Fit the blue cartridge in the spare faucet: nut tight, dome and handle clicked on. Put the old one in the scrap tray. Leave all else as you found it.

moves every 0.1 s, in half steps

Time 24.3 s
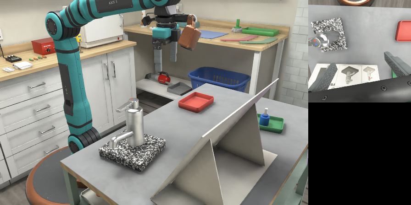C526 R508571471500600500545500589110

R498498502500500500460
R496500500496512494460
R490506495491532487460
R485508491485550481478
R483508489484556479500
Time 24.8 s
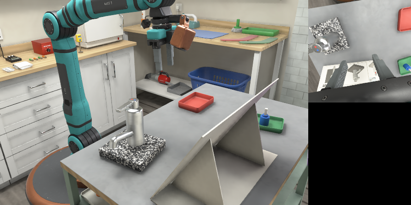C526 R507573469507600494563501578058

R483510489480556478500
R483510487478556480500
R481510488475558482500
R481508486475558484500
R479508486475556488500
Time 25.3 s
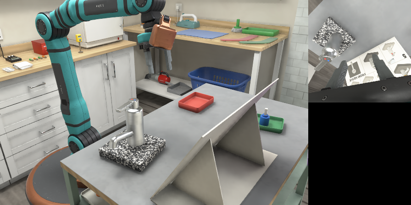C526 R503576466513595471591500542058

R475508486473556490500
R475508486472556494500
R473508486470556496500
R473508488472556498500
R473508488472558500500
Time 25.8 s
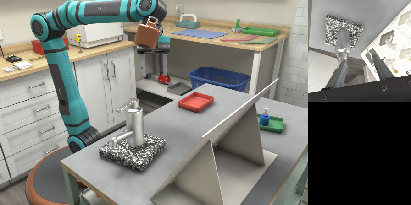C526 R498578463501586450600500503058

R471506490472558504500
R471508490471558506500
R469506491473556508500
R467506491475556510500
R474504496481546511500
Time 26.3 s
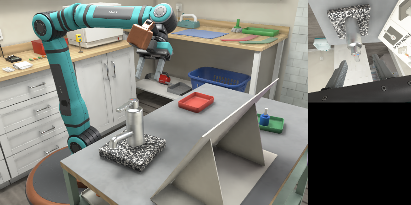C526 R490580460469572438589499455058

R486502497
R494498502496510504500
hold
hold
R496502498
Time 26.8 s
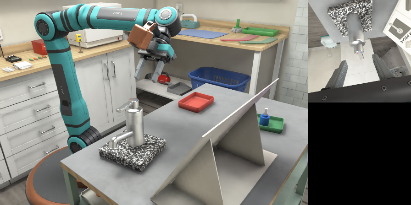C526 R490580460463569438586500448058

R487514487
R476528472502500502500
R467542457502502502500
R464548451
R464552451
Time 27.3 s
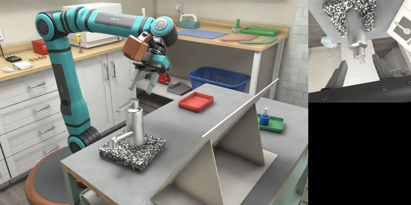C526 R484588452462570439585501448058

R465548455
R473538464
R480528474
R489514487
hold
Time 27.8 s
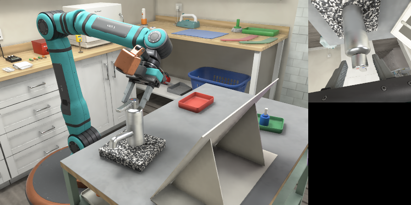C526 R479596445462570439585501448058

R498498500
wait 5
R498496504
hold
hold
hold
R498498500500500498460
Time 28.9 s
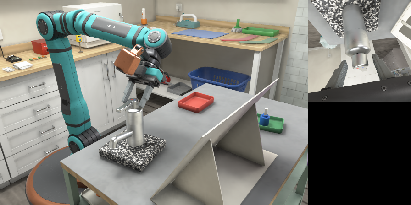C526 R479596445462569439585501448058

R498498500500500498460
R498498500500500500460
R496498502500502500467
R496496502
R496488502
R496476502
R496458502
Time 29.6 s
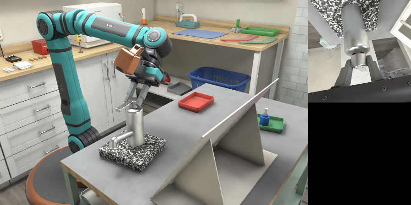C526 R479594445462570439585500447033

R498450502498500500500
R498460502
hold
R500492502
hold
